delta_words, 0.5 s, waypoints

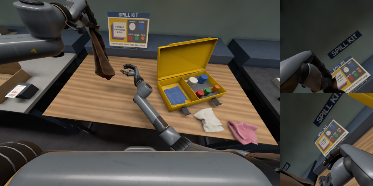R -108 427 498, -93 1 38, 38 1 93, 27, tips 17 25 123, 25 69 125, 6 68 124, -13 40 67. L -212 165 507, 13 74 66, -14 67 -72, 0, tips 16 -37 124, 24 -48 124, 6 -47 125, -14 -42 56. Base. Head 0 55. Camera 660, 0 82 57, 100 0 0

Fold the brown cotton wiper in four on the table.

R left 31 up 1 away 12 tipnear 2 cw 2 tipright 4t500500500i500500500m500500500r500500500 L right 0t503480492i499509497m500508496r500501500 B500500500
